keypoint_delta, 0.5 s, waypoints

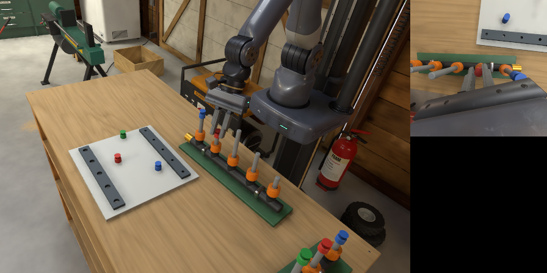R 80 458 633, -17 94 -29, -87 0 50, 18. Base. Camera 577, 6 60 80, 100 -10 0

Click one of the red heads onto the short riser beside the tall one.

R500508500486500510517500492 B500500500
